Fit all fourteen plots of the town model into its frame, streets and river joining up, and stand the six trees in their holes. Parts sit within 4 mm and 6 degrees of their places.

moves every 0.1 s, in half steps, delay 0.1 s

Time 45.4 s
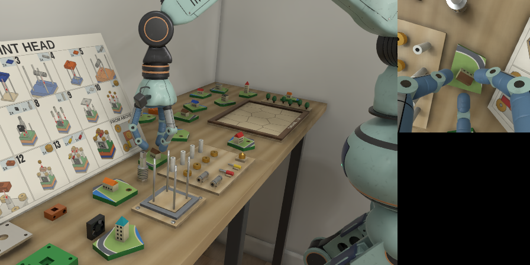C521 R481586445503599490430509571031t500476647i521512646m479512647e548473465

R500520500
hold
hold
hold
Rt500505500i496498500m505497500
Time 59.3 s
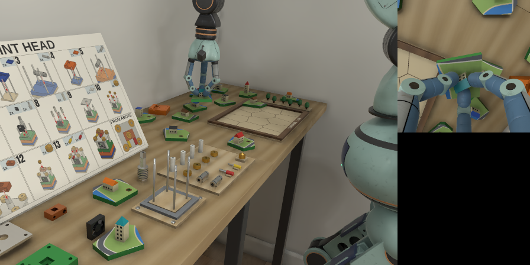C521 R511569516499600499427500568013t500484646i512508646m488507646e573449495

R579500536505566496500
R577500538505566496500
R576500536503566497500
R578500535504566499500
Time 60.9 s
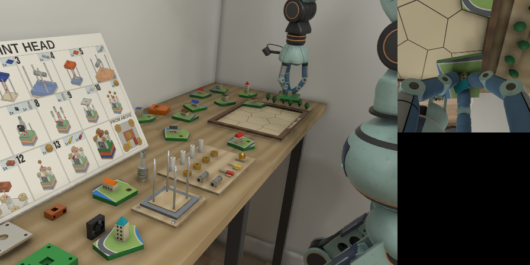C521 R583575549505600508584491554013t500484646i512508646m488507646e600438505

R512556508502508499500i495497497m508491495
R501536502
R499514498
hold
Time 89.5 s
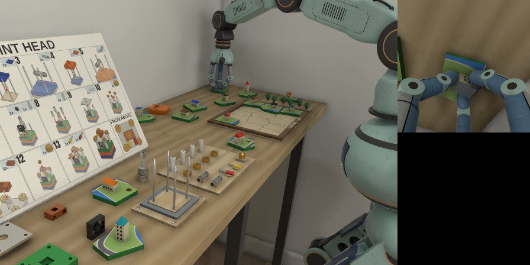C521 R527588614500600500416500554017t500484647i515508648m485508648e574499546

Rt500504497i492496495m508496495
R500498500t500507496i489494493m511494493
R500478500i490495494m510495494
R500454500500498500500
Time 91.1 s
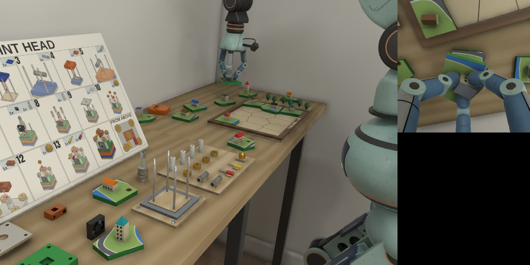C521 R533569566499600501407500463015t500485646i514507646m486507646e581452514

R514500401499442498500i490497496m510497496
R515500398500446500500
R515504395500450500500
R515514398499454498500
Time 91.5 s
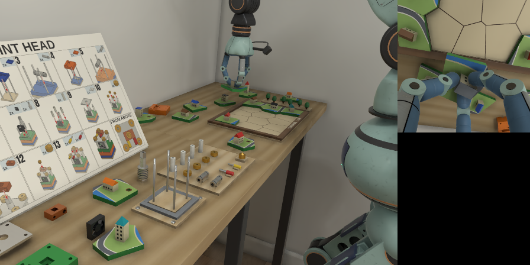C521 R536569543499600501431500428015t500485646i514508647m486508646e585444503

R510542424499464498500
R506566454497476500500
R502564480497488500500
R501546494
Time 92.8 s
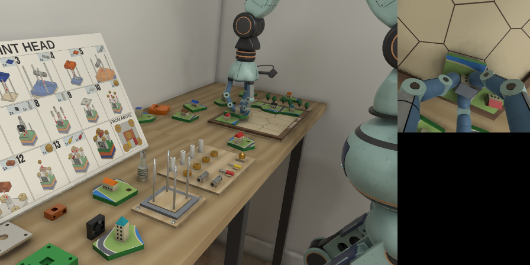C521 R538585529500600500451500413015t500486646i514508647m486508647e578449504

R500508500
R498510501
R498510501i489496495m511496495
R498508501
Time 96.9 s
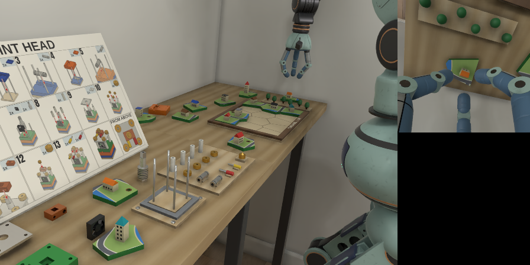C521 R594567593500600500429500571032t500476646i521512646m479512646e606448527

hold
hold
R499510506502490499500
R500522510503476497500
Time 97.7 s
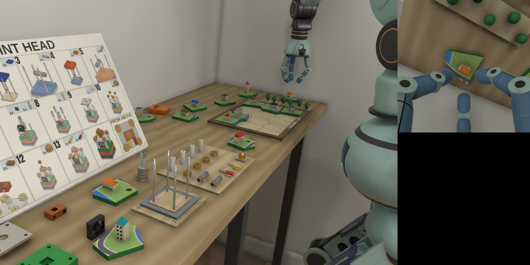C521 R595575597502600505410500543032t500476646i521512646m479512646e604453533

R503546513505452493500
R502544509503470495500
R501536504503486497500
R498528501
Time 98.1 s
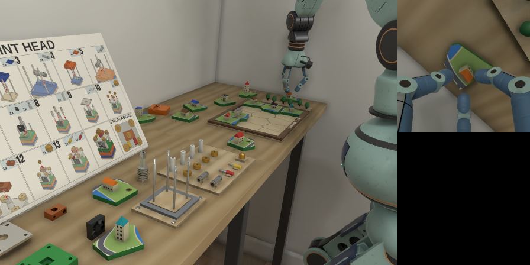C521 R595585600505599509401504513032t500476646i521512646m479512646e602458537

R500514500500500500500
hold
R500500500500500500500
hold
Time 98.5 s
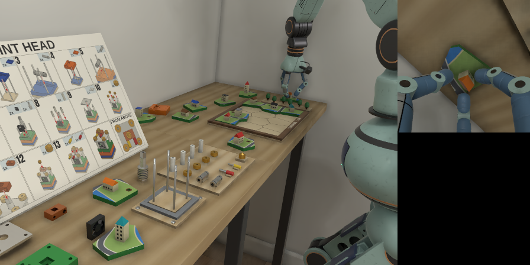C521 R595588600505599509401504512032t500476646i521512646m479512646e602459538

Rt500504500i496498500m504498500
hold
Rt500504500i496497500m504498500
Rt500504500i496497500m504497500
Rt500504500i496497500m504497500
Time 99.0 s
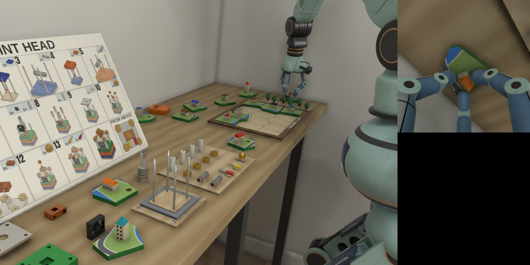C521 R595587600505599509401504512022t500481646i517510646m484510646e602459538

Rt500504500i496498500m504497500
Rt500502500i496498500m504498500
Rt500501500i499499500m501500500
Rt500503498i495497497m505497497
Rt500507497i490494495m509495495
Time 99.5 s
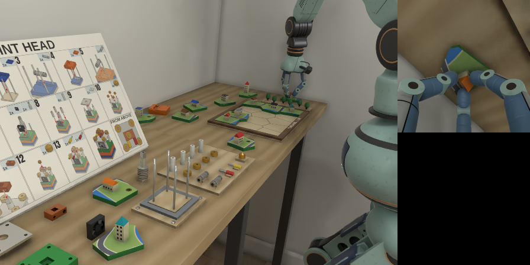C521 R595587600505599509401504512017t500483647i515509647m486508647e602459538

R500498500i490494494
R500480500t500507497
R499456498
R492428491t500506497
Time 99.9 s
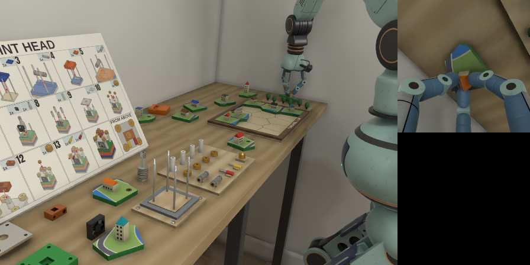C521 R595583600505599509401504512003t500489644i508505643m492504643e603457536

R482414478i496498499m504498498
R455436451
R445470442t500498503i502502504m498501503
R465492467i502501504
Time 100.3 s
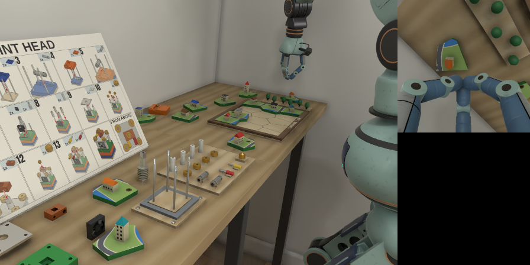C521 R587569591505599510401504512001t500490644i507504644m493504644e601448524

Rt500500503i500501503m500501503
Rt500503501i497498501m502499501
R500500500500500500500t500504501i496497500m503498501
Rt500505500i496498500m504498500
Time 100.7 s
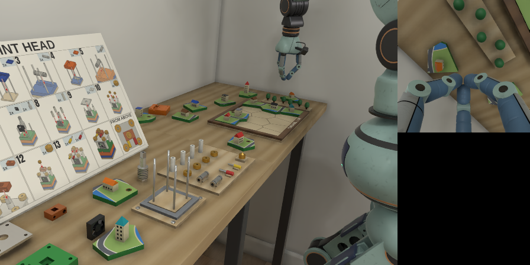C521 R586569590505599509401504512001t500491647i507504647m492504647e601447524

Ri498499499m503499499
Rt500505497i493496496m506497496
Rt500505497i492496496m507496496
hold
Rm506497497
Rt500501499i497498498m503499498
Rt500492500i506503499m494504500
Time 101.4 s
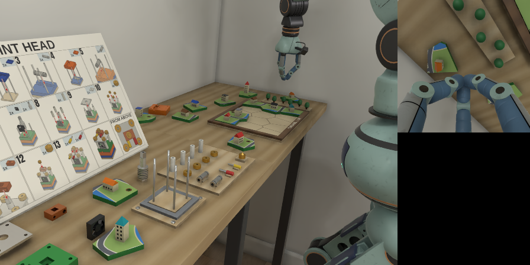C521 R586569590505599509401504512000t500492647i506504648m493503647e601447524

Rt500486500i513508499m488508500
Rt500486500i514508500m487508500
Ri511506500
hold
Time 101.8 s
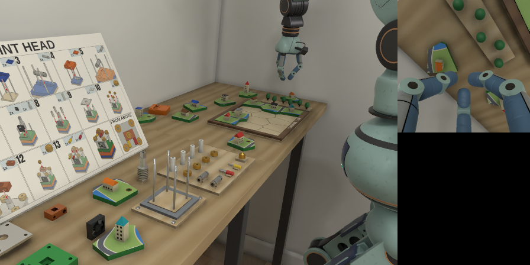C521 R586569590505599509401504512021t500480647i515509647m484509647e601447524

hold
R501500502
R509510508501502502500
R522522518501504504500
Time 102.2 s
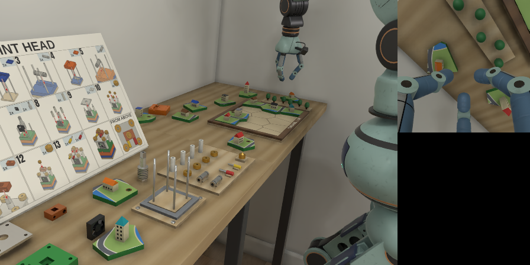C521 R586570591505599510401504512031t500476647i521512647m480512647e601448524

R537538529501506507500
R549550540500510510500
R545556536500510510500
R533556525501508507500
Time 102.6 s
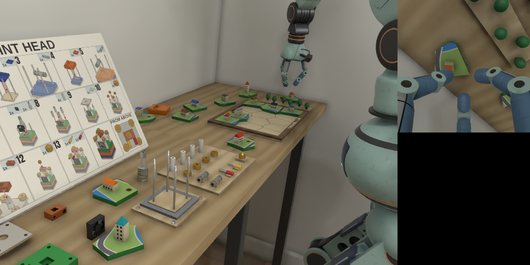C521 R594579597500600510402498518031t500476647i521512647m480512647e605454534

R516546513501504504500
R505532503
R501518502
R500506500
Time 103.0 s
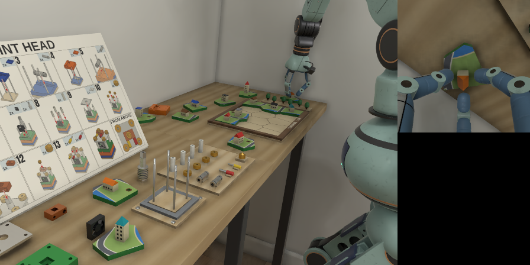C521 R598588600497599510402495521031t500476647i521512647m480512647e605458539

hold
hold
Rt500504500i497499500m503498500
Rt500506500i496498500m505497500
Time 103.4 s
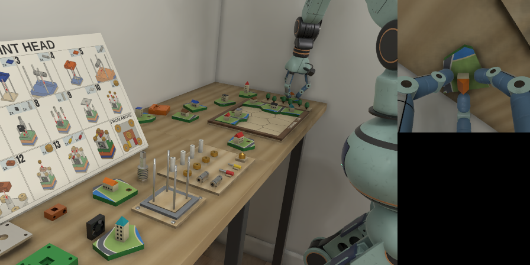C521 R597588600497599510402495520030t500477647i521512647m480512647e605458539

Ri496498500
Rt500506500i496498500m505497500
Rt500506500i496498500m505497500
Rt500506500i496498500m505497500
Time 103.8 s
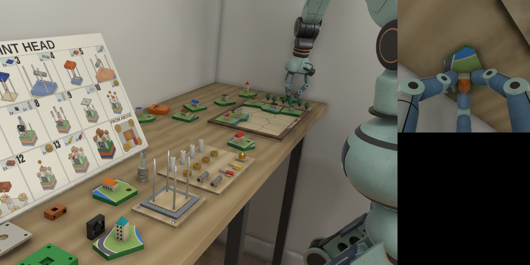C521 R597588600497599510402495520018t500485647i516509647m486508647e605458539

Rt500501500i500499500m503498500
Rt500504498i496497498m505497497
Rt500507496i491495495m509495494
Rt500509495i489494494m510494494
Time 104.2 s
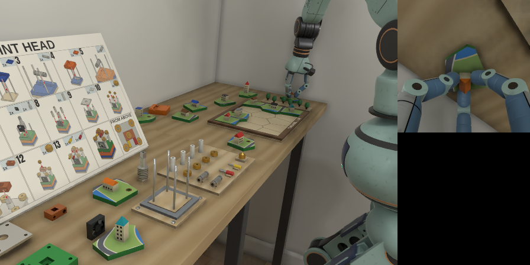C521 R597588600497599510402495520014t500486647i515509647m488507646e605458539

R500498500t500508496m508495496
R500482500m507496496
R500460500t500507497i491493495
R492432491500496500500
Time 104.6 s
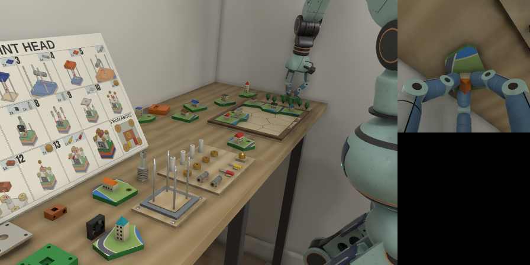C521 R597583600497599510402495520013t500487646i514509646m489507646e606456536

R481412480500492500500
R455428454500486500500
R428464427499482498500
R413488413497478500500
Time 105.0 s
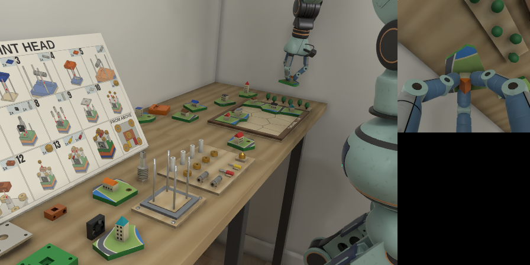C521 R588569590497599510401495511013t500487646i515509646m489507646e604446523

R411498410498474501500
R414500410498472501500
R411500407498472501500
R411500410498472501500
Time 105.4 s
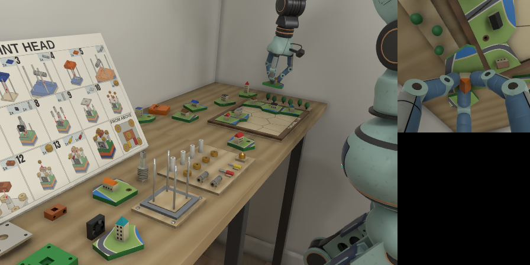C521 R568569570495599509401495490013t500487646i515509646m489507646e598442513

R411500410498472501500
R412504412498476501500
R412508412500478500500
R428532427500482500500
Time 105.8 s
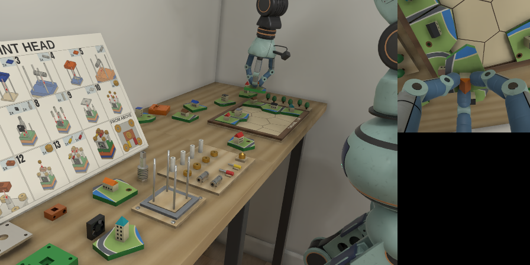C521 R548570551493599508404496472013t500487646i515509646m489507646e591441505

R449560451498486501500i491492495m506496497
R474566477
R492552494
R500530497
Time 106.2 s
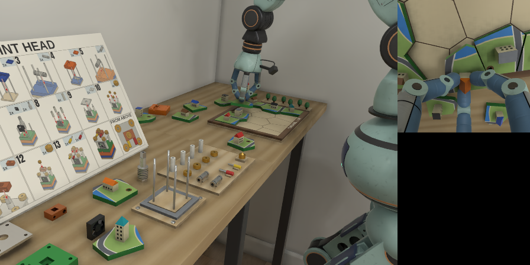C521 R541582544493599507406496466013t500487647i515508646m489507646e582447508

R500510500
hold
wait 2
R501500502499500498500
R501500504496500495500t501508496m505497498
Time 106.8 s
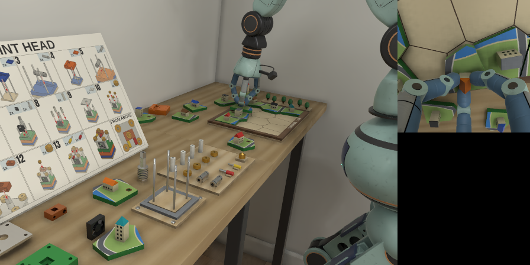C521 R541583544493599507406495466013t500487647i515508646m489507646e582448508

R501502504496502495500
Rt501507496i492493495m504498498
R501504502t501505497i494494496m502499499
R500506500t501506497i493494496
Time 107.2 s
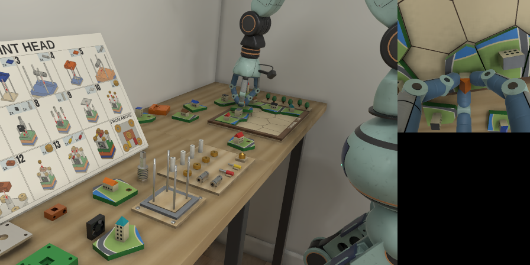C521 R542584545495600505406497467013t500487646i515508646m489507646e581449509

R500508500
R497510500m502498499
R497510500
R496508498
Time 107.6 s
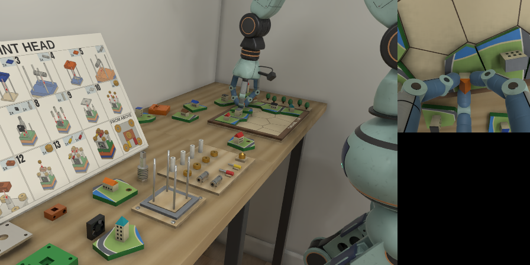C521 R541586545495600505406497467013t500486646i515509646m488507646e580450510

R496506498
R499504498
R500502500
hold
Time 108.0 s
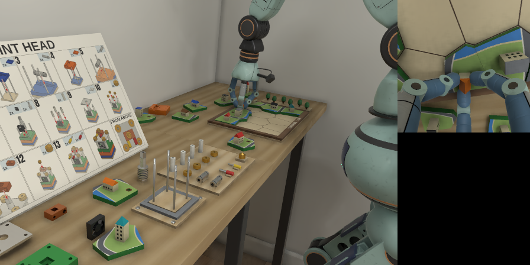C521 R541587544495600505406497467013t500486646i515508646m488507646e579451510

hold
Rt500504499i496496498m501499500
Rt500501500i499499500m501500500
Rt500498500i502501500m498501500
Rt500496500i503502500m497502500
Rt500491500i507504500m492505500
Rt500491500i507504500m493504500
Rt500494500i503501500
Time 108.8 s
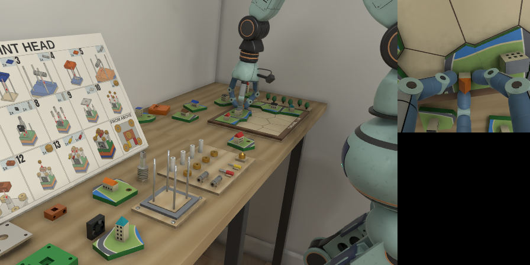C521 R541587544495600505406497467028t500478647i521512646m482511646e579451510

Rt500498500
R500492500
R500472500i499500500m499500500
R496448498500502500500
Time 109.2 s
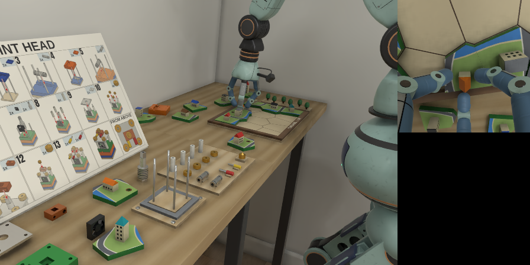C521 R541585544495600505406497467032t500476647i521512646m480512646e579451510

R485426494500506500500
R462422485499510498500
R429446470499516498500
R403474460496520498500
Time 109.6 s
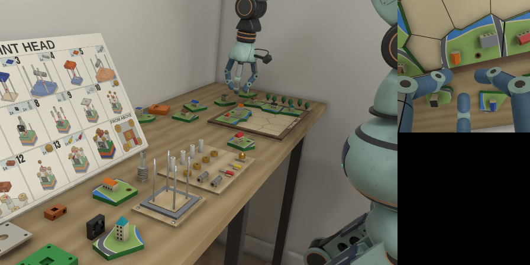C521 R532570541496600505403497474032t500476647i521512646m479512646e584444503

R389490456496524498500
R389496456497526500500
R391498455497526500500
R394498455496528501500
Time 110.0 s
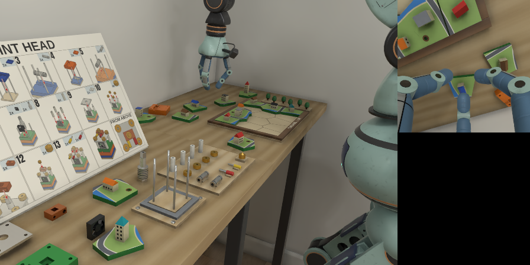C521 R508568531498600503400498493032t500476647i521512646m479512646e571452500

R392498457496528501500
R392498457497526500500
R391498455497526500500
R395498457497522500500
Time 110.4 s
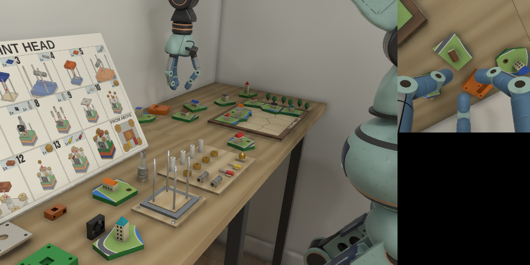C521 R487567523499600502401499512032t500476647i521512646m479512646e561461498

R400498460497518500500
R415498466498514501500
R437498474500510503500
R462498485
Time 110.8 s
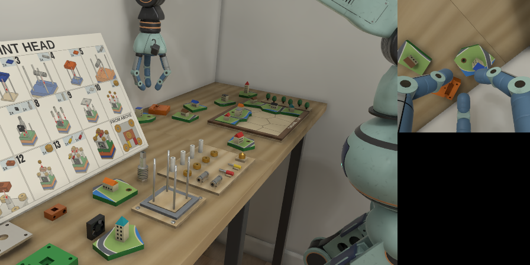C521 R465567514500600500403500526032t500476647i521512646m479512646e547480494

R482500494
R494500499500500500500
hold
hold
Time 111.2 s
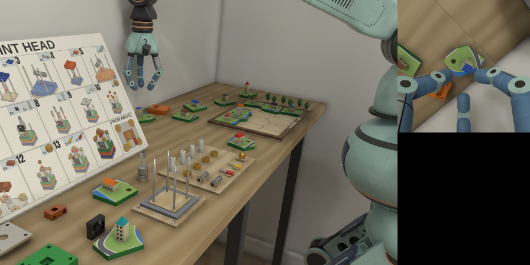C521 R463567513500600500403500526032t500476647i521512646m479512646e545483494

R495516504501502502500
R492534506505502503500
R489554509511504504500
R489564509514504504500
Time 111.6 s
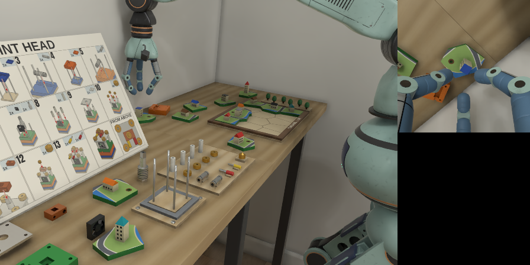C521 R462574514498600504404497528032t500476647i521512646m479512646e544486494

R491564508511504504500
R495558504507502502500
R498544501
R500530500
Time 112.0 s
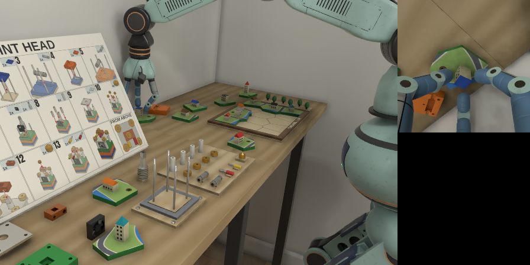C521 R460586516497599510405495529032t500476647i521512646m479512646e542492493

R499514498
hold
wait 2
Rt500505500i496498500m504498500
hold
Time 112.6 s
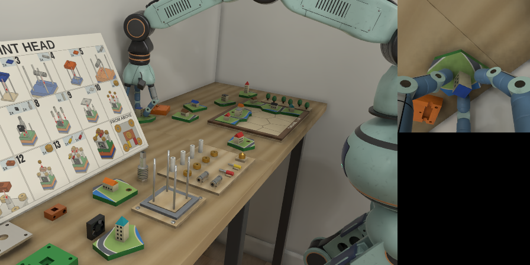C521 R460588515497599510405494529032t500476647i521512646m479512646e541493493

Rt500505500m504498500
Rt500505500i496498500m504498500
Rt500505500i496498500m504498500
Rt500505500i496498500m504498500
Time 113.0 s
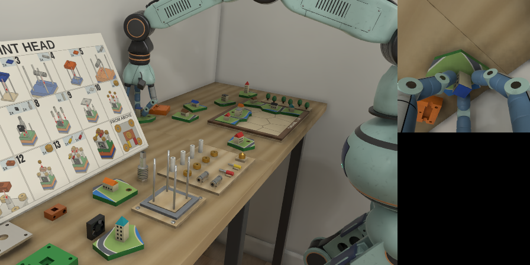C521 R460588515497599510405494529020t500483647i516510646m484509647e541493493

Rt500501500i500499500m501499500
Rt500504498i496497498m505497498
Rt500507496i492495495m509495495
Rt500508496i490495495m510494494
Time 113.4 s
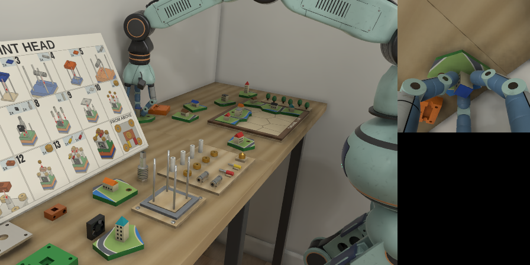C521 R460588515497599510405494529017t500485647i515509647m485509647e541493493

R500490500m509495495
R500470500
R504444502
R514420504t500506497
